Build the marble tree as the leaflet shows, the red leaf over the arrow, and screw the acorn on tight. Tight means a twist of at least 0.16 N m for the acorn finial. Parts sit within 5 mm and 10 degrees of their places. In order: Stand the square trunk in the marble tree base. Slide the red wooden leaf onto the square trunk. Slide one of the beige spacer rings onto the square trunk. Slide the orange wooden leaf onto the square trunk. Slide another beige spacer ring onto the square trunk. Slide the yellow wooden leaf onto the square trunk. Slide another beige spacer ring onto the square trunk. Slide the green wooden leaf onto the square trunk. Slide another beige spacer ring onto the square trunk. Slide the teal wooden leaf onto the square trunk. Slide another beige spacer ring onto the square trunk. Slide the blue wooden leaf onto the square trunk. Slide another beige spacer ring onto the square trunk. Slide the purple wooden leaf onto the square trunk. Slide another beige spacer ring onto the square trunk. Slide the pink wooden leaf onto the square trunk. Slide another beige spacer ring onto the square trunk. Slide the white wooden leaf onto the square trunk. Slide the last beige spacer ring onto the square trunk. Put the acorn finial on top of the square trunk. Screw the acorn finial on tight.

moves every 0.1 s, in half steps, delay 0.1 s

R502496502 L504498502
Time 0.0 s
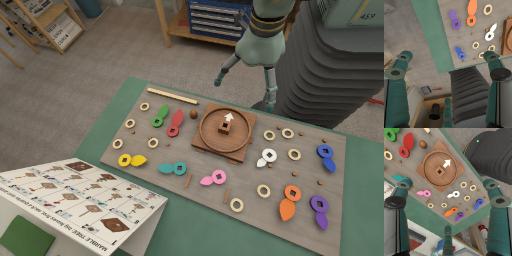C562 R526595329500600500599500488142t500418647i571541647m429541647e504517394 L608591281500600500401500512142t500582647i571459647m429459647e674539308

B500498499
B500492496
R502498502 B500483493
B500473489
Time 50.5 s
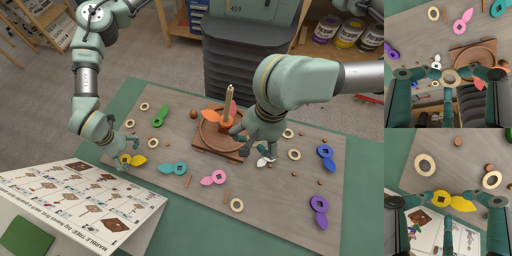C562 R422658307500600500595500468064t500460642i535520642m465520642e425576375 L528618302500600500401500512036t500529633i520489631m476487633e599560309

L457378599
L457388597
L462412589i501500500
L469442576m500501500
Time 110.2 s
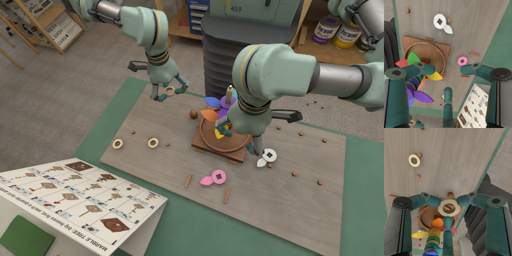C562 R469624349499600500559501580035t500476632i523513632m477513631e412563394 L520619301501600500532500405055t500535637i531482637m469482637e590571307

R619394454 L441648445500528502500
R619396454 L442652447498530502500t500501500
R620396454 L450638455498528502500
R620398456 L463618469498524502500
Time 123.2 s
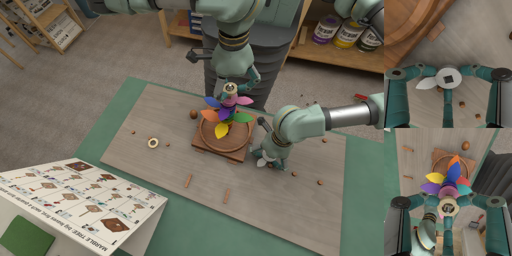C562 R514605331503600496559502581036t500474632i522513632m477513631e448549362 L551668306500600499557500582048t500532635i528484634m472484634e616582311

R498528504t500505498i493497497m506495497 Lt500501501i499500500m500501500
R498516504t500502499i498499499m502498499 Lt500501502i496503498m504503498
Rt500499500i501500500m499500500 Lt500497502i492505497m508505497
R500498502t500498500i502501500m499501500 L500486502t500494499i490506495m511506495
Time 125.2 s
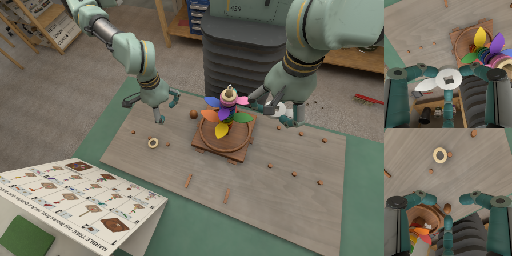C562 R457639337502600499495501600048t500469632i528516632m473516632e413565392 L538601314501600500400501506044t500532636i526486632m474486632e609556311

R425598413500448504500 L431414550500380500500
R448586433500456502500 L431444552500380500500
R470566457500464502500 L431468552500380500500e406510498
R490538481498478502500 L431486554500382500500
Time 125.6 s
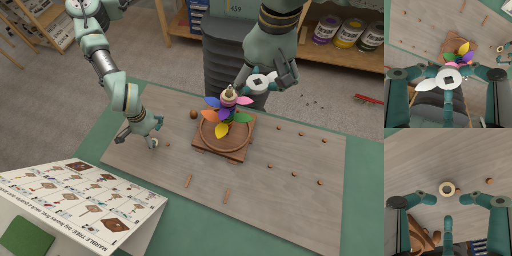C562 R444657323501600501466500594048t500469632i528516632m473516632e417574386 L526587323500600500421501438044t500531635i526485632m474486633e594548311

L435494552500386500500
L446498543500402500500
L459498532500424502500
L478500520500456502500
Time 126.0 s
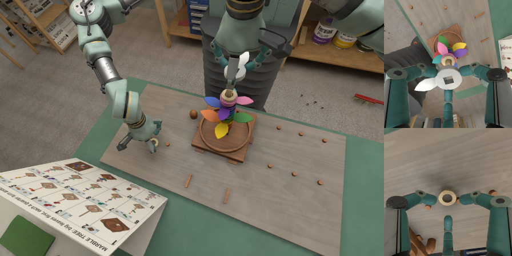C562 R443660322500600500460500592048t500469632i528516632m473516632e418577384 L514587331501600501475501403044t500531635i526485632m474486633e578552311

L491498509
hold
hold
L504498502500500500500
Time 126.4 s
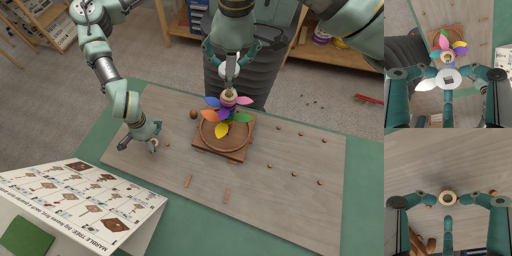C562 R443660322500600500460500592048t500469632i528516632m473516632e418577384 L512587332500600500488500401044t500531635i526485632m474486633e574553311

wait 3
R504496500
hold
hold
R504508500 L508508499500500504500
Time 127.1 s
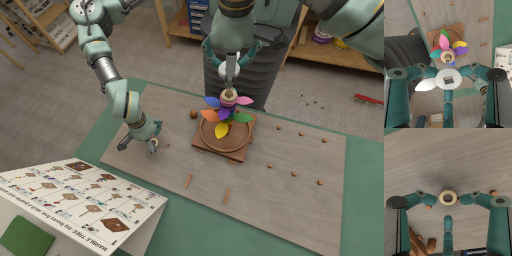C562 R444660322500600500460501592048t500469632i528516632m473516632e418577384 L512587332500600500488500401044t500531635i526485632m474486633e574553311

R506520501502500502500 L514522497499500506500
R506534501 L514546497497500506500
R504540500 L512564497
R502534502500500500500 L508570501500500502500
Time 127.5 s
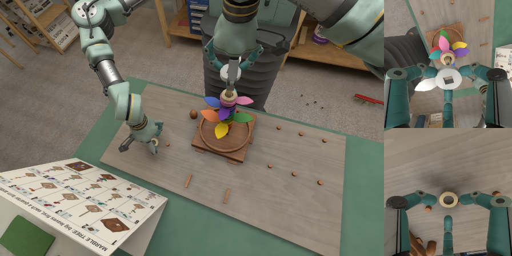C562 R444663321500600500460500592048t500469632i528516632m473516632e419579383 L513590332497600500488500401044t500531635i526485632m474486633e576557310

R502520502t500503500i496498500m503498500 L504566502500500502500
R502508502t500504500m504497500 L502554502
R502502502i496498500 L502544502
Rt500504500i496498500m504498500 L504530502t500493496i493504498m508504497
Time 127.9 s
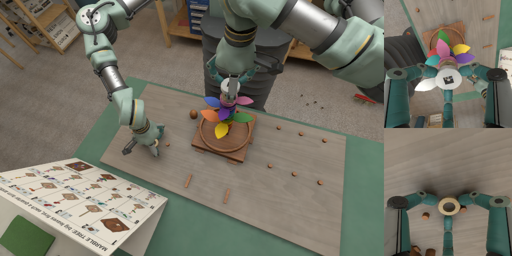C562 R444668321500600501460499592043t500471632i525515632m474515632e420582382 L514602332496600500488499401044t500531635i526485632m474486633e578567309

Rt500505500i496498500m504498500 L504522502t500496499i495503499m506503498
Ri500501500m499501500 L502512502t500498499i498501499m502501499
R502496502t500501499i497498498m503498498 Lt500501500i500500499m499500500
R502484502t500503498i492495496m507496496 L502496502t500502500i501499500m498499500
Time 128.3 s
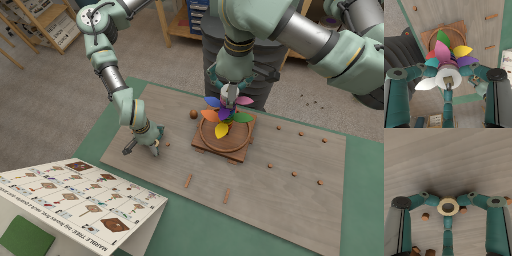C562 R444669321500600500460500592038t500474633i524514633m476514633e420582382 L514607332496600499488499401045t500531635i526485633m474485633e578570308

R504468502t500505497i489493494m511493494 L504488502t500504500i502498502m497499502
R512440503m510495495 L516470505t500505502i503498504m497498504
R526418504t500506497i490496495 L533456509i504498504m497498504
R551398509 L566462500t500501501i502499501m499499501
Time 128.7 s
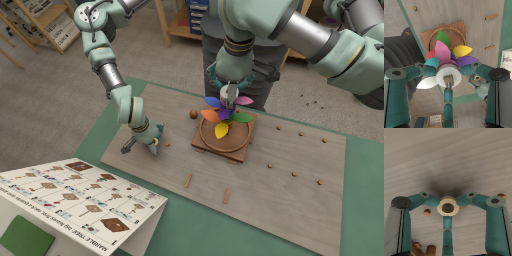C562 R444664321500600500460500592036t500474632i523512632m477512631e419580383 L514606332496600499488499401052t500535636i529483635m470484635e578569308

R577388513 L600482485t500499501i503498503m498498503
R601382517 L626510455500500498500t500507509i509495510m491494510
R611380516 L639526430t500512510i510494510m490494510
R615378516 L640540412502500496500m492495506
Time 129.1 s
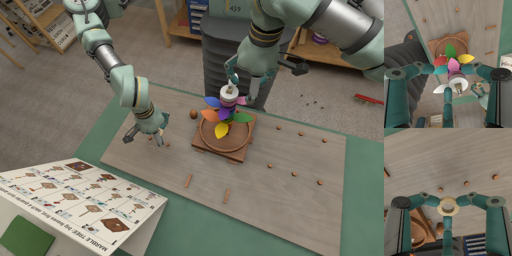C562 R455646323500600500460500592036t500475631i522513632m477512632e420569381 L528602329496600499488499401061t500537639i534480640m466481640e593567308

R613380518 L641544406i503498502e658524532
R613380520 L639546406500500496500e645524541
R610380522 L637546408498500496500
R611378520 L622544418498500496500
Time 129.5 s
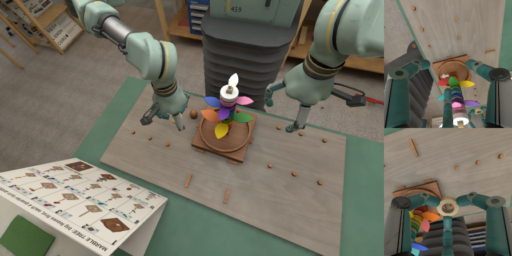C562 R475626326499600500460500592036t500475631i522513632m477512632e427556376 L553610313498600500488500401080t500548647i541476647m459476646e622571313

R611380520 L603540431
R611382520 L566530456
R609384520 L536518475500500498500
R605400519 L511508493
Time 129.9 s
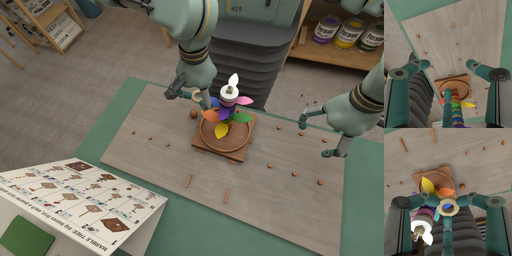C562 R495605329499600500460500592036t500475631i522513632m477512632e438543371 L572617300499600500488500401080t500548647i541476647m458476646e638573320

R595422518 L500500500498500498500
R573454515 L498498504
R547476510
R524492506
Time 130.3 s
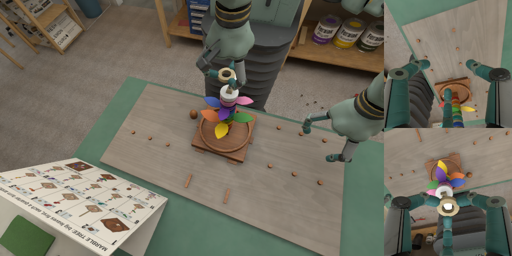C562 R512590332499600500460499592036t500475631i522513632m477512632e452533367 L574619299500600500488500401080t500548647i541476647m458476646e639574321

R508496505
hold
hold
Ri490496495m510497495
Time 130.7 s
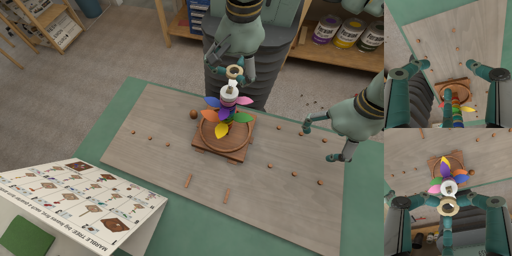C562 R515589332500600501460499592036t500475631i522513632m477512632e454532366 L574619299500600500488500401080t500548647i541476647m458476646e639574321

hold
hold
R498498504
R496500504
hold
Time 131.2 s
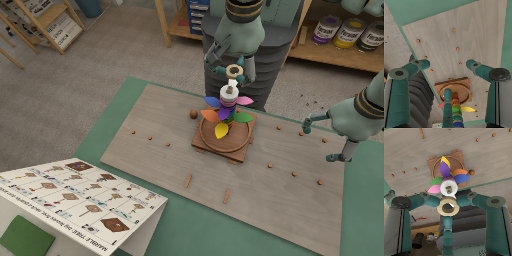C562 R515589332500600500460499592036t500475631i522513632m477513632e454533366 L574619299500600500488500401080t500548647i541476647m458476646e639574321

hold
hold
hold
R494508501502500498500
R492522497502500496500
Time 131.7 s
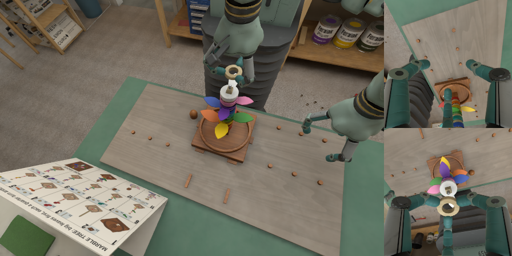C562 R515590332500600501460499592036t500475631i522513632m477513632e454533366 L574619299500600500488500401080t500548647i541476647m458476646e639574321

R490544497504500496500
R492560497
R496562502
R498554504
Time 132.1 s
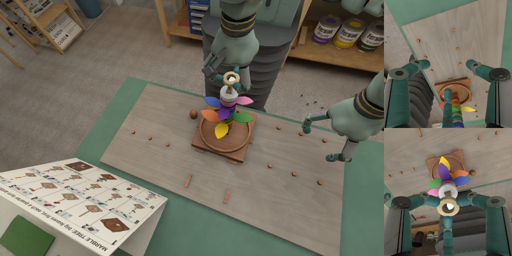C562 R514596331501600503460498592036t500475631i522513632m477513631e452538365 L574619299500600500488500401080t500548647i541476647m458476646e639574321

R500534504
R500520504t500504498i492498496m508497497
R500508504t500501499i497499499m503499499
R498504504t500499500i501500500m499500500
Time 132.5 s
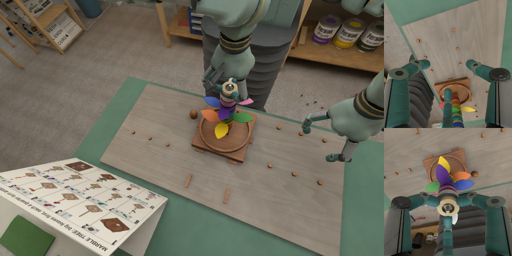C562 R514604331501600503460498592036t500475631i523513632m477513632e451542363 L574619299500600500488500401080t500548647i541476647m458476646e639574321

R498498504t500498500i502501500m498501500
R496490502t500497500i502501500m498502500
R484476505
R465466507
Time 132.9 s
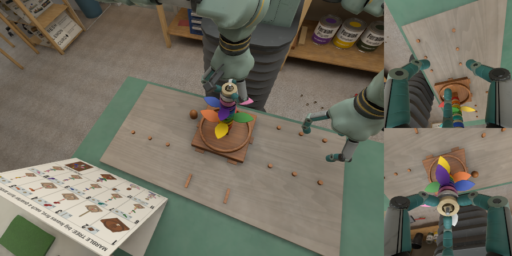C562 R513604331501600503460498592040t500473631i525514632m475514632e451543363 L574619299500600500488500401080t500548647i541476647m458476646e639574321

R432470514t500498501i501501500
R406486522500504498500
R403520532500510500500i501501500m499500500
R416554541500516500500t500501500i499500500m501499500
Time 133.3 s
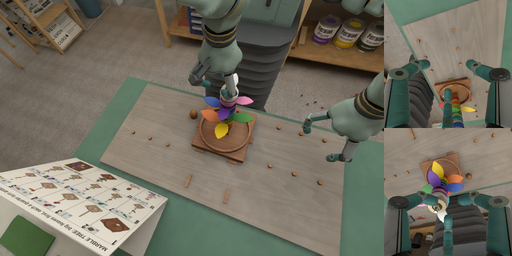C562 R504600333502600503460498592043t500470632i526515632m474515632e443540369 L574619299500600500488500401080t500548647i541476647m458476646e639574321

R440600547498520502500t500501500i499500500
R455632550498522502500
R465654553498524502500
R467660553500524502500
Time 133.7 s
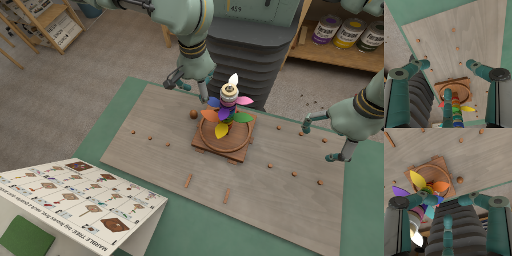C562 R491615340502600502471499596042t500471632i525515632m475514632e431550375 L574619299500600500488500401080t500548647i541476647m458476646e639574321

R467660553498526502500
R468656549498526502500
R474634540498522502500
R483606529498516502500
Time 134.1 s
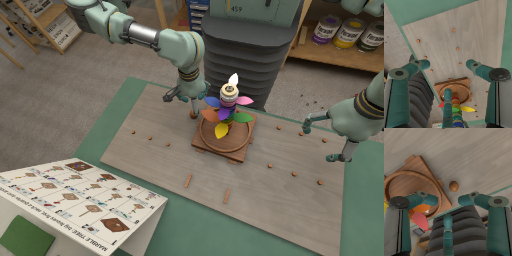C562 R486643348501600501486499599042t500471632i525515632m475514632e424569377 L574619299500600500488500401080t500548647i541476647m458476646e639574321

R493566515498510502500
R497532508
hold
hold
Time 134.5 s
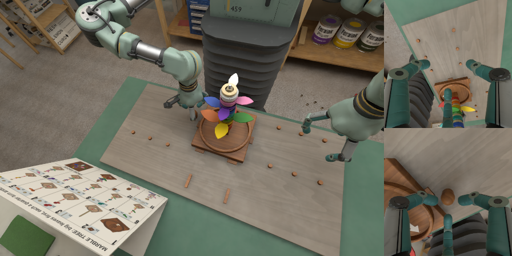C562 R484658351500600500493500600042t500471632i525515632m475514632e422580379 L574619299500600500488500401080t500548647i541476647m458476646e639574321

hold
R498508502500500498500
R498520500
R498536500
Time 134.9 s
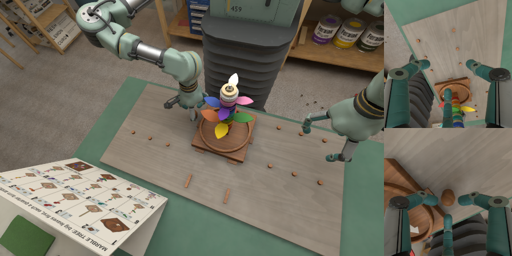C562 R484659351500600500494500600042t500471632i525515632m475514632e422580379 L574619299500600500488500401080t500548647i541476647m458476646e639574321

R500542502
R500534502
R500522504t500504500i497498500m503498500
R500508502t500512500i490494500m510494500
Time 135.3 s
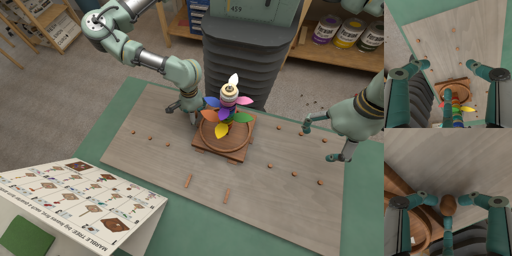C562 R483665351500600500494500600042t500471632i525515632m475514632e423585379 L574619299500600500488500401080t500548647i541476647m458476646e639574321

R500504502
Rt500499500i499499500m501500500
Rt500499498i497498497m503498497
Rt500503496i493495494m507496494
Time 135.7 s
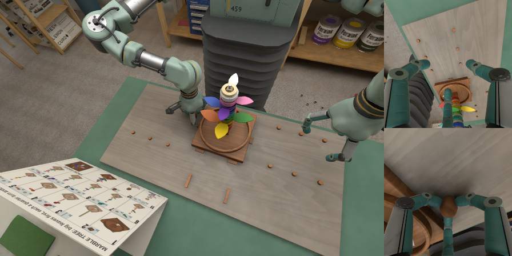C562 R483666351500600500494500600031t500477633i521512633m480512633e423586379 L574619299500600500488500401080t500548647i541476647m458476646e639574321

R500496502t500506496i491495494m508495494
R500484504t500507497i490495495m509495495
R500468504
R498442504500496500500i491495496m508496497
